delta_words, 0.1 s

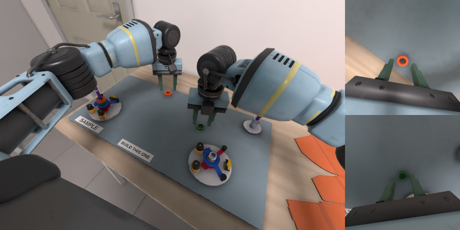R 102 368 313, -1 100 0, 99 1 -17, 39. L -20 364 505, 0 100 0, -100 0 -1, 47. Base. Head 22 47. Camera 415, 0 73 68, 100 0 0

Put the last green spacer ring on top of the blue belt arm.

R down 11 ccw 1 tipright 1 L right 0 tipaway 0 B500500500 E499500
